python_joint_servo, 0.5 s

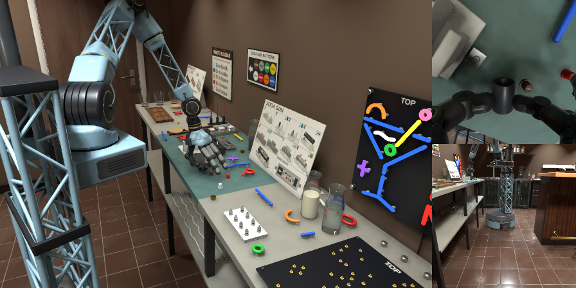R joints -47 52 -35 125 55 19 44, 562 98 931, 5 -19 -98, 25 -95 20, 23, tips 0 -26 157, 30 102 174, 0 21 159, -30 102 174. Torso joints 681. Base. Camera -242 -886 1554, 62 69 -37, 74 -67 0
arm.servo_j([-0.820, 0.900, -0.605, 2.176, 0.967, 0.326, 0.773])
arm.gripper.move(0.023)
arm.move_thumb(0.000, -0.026, 0.157)
arm.move_index(0.030, 0.102, 0.174)
arm.move_middle(0.000, 0.021, 0.159)
arm.move_ring(-0.030, 0.102, 0.174)
torso.move(0.681)
base.move(0.000, 0.000, 0.000)

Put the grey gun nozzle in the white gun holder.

arm.servo_j([-0.866, 0.867, -0.665, 2.188, 0.924, 0.371, 0.809])
arm.gripper.move(0.008)
arm.move_thumb(0.000, -0.022, 0.156)
arm.move_index(0.030, 0.096, 0.175)
arm.move_middle(0.000, 0.016, 0.157)
arm.move_ring(-0.030, 0.096, 0.176)
